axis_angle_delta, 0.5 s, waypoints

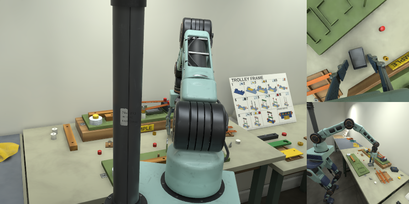R 654 58 40, 1 0 -100, -16 99 0, 73. Base. Camera -582 27 627, 93 11 -35, 14 -99 4

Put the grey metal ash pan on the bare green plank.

position: 0.0 0.0 -1.2; rotation: -0.42 0.57 -0.71 0.2
